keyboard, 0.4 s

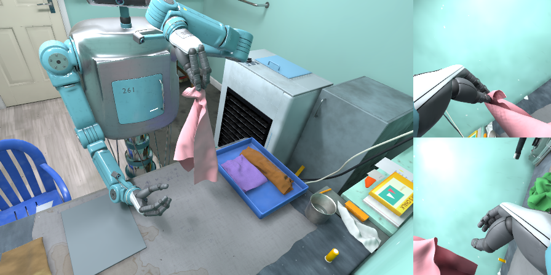R -74 599 443, 81 -57 11, 17 4 -99, 30, tips 15 24 124, 21 70 125, 4 70 125. L 6 269 526, 35 88 -33, -51 47 72, 0, tips 15 -40 126, 22 -51 126, 4 -49 126. Base. Camera 814, 6 64 77, 100 -9 0

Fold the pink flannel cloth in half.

R> d3 w3 i3 l2
